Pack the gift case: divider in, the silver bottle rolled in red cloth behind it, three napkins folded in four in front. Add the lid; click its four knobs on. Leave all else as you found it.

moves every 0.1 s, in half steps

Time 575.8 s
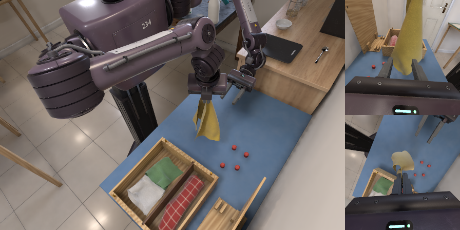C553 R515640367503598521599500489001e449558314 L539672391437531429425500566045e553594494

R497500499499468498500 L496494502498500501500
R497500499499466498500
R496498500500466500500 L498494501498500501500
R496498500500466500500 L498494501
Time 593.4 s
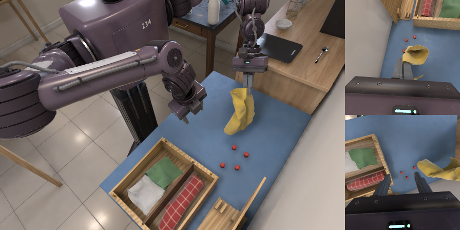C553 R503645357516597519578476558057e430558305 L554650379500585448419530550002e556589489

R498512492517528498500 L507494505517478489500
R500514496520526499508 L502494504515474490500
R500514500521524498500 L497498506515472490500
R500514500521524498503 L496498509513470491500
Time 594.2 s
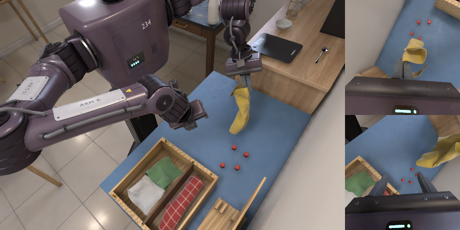C553 R505652355529587540592463514071e417573297 L555648382528593475408534521002e566576464

R501514497523524497500 L493496508513470491500e494424420
R502512499521524498505 L492496511514470493500e485424420
R503512501522524500500 L493496513514468493500e478432419
R503514501522524500503 L495496512514470493500e473440422
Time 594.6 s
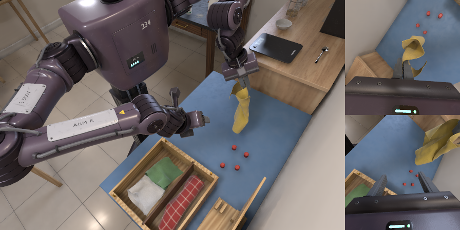C553 R505655355538579548592462490076e410580295 L554648384538592492408538503002e563560447

R504514498521522498500 L494496510514470493500e467446425
R504512500523522497503 L492494511513470491500e464454426
R504514503525520500500 L489494510511470487500e462460427
R505514506527516499503 L488496511509470486500e458466429
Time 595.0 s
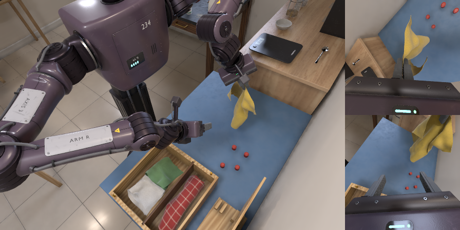C553 R507659354547569555588465468082e404588295 L552647386545589511412546486002e555549431

R507516510529512499500 L486496512508472485500e456470433
R508516511527510499504 L486496512508472485500e452476435
R510514511528512501500 L486496512508472485500e451482437
R508514511530512500503 L483494511508472485500e452486439
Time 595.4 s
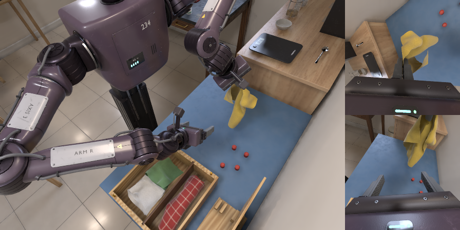C553 R509662356553556564585474453089e402595296 L549646388551582527423557471002e544543417

R508516511529510499500 L484494513507472483500e451490442
R508516511529510499503 L484496513507472483500e451494445
R510514511530512500500 L484496513508472485500e451500449
R510514511528512501503 L484496513508472485500e451502454
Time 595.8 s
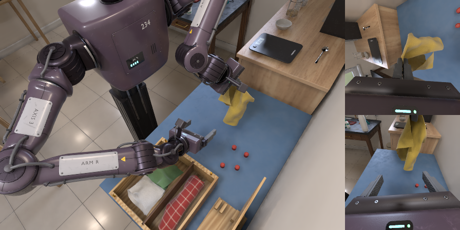C553 R511666358558540570580486442095e402603296 L546645390553573543439568459002e533541405

R510514511527510499500 L484496513507472483500e454506456
R509512509524510499500 L486496512506474486500e457506461
R505510506518508500500 L489498510503482489500e465504473
R504506507513504500500 L492498506503488494500e477504483
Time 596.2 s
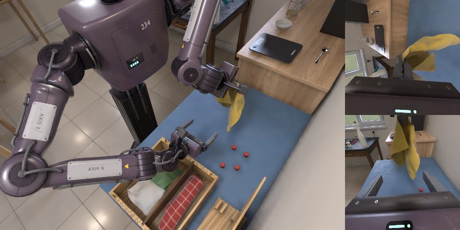C553 R513669359563528572576497435098e402610298 L543645392552566555454575453002e524542398

L497498506e488504490
hold
R501498502
hold
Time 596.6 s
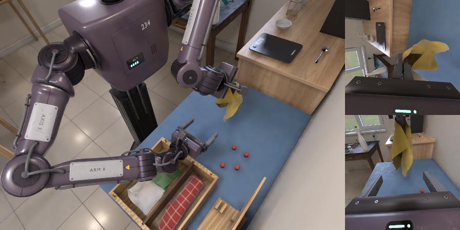C553 R513669360564525573575500434098e402611298 L542645392551564558457577452002e522542397

L499500503499500498500
hold
R502500504
R504500507
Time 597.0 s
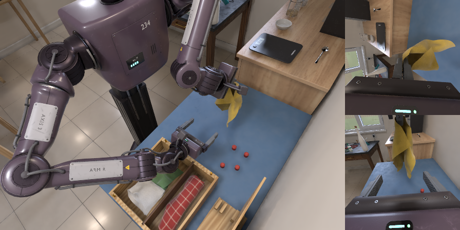C553 R513669360564525573575499434098e402611298 L542645392551564557458577452002e522542397

hold
hold
hold
hold
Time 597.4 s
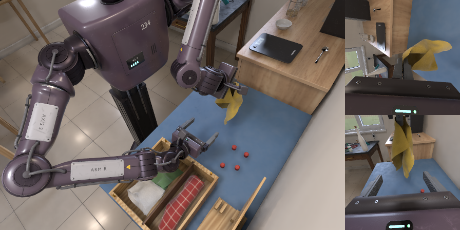C553 R514669360564525573575499434098e403611298 L542645392551564557458577452002e522542397

hold
hold
hold
hold
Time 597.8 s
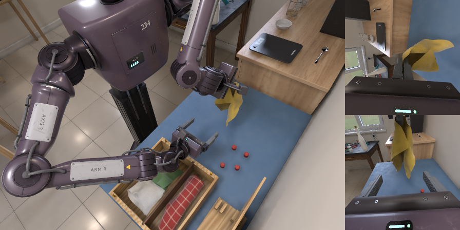C553 R514669360564525573575499434098e403611298 L542645392551564557458577452002e522542397

hold
hold
hold
hold
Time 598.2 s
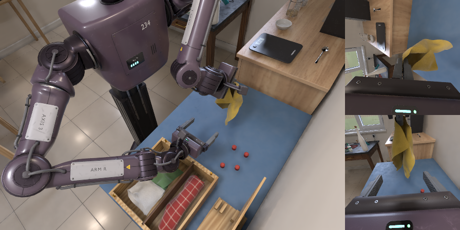C553 R514669360564525573575499434098e403611298 L542645392551564557458577452002e522542397

hold
hold
hold
hold
